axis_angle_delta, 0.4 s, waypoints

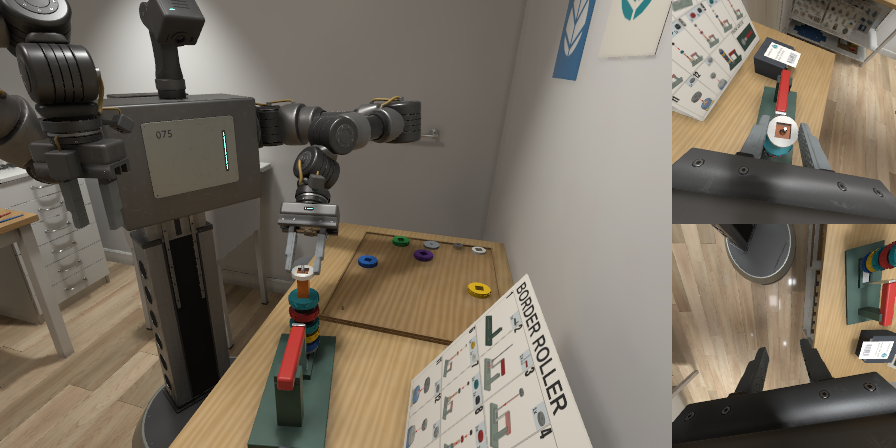R 360 -260 1153, 0 0 -100, 74 67 0, 45. L 522 8 1035, 46 -56 -69, -77 -64 0, 40. Camera 992 -359 1377, -66 63 -40, 69 73 1

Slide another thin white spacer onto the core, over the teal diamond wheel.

right position: 0.0 0.0 0.0
left position: 0.0 0.0 -1.6; gripper: 3.1
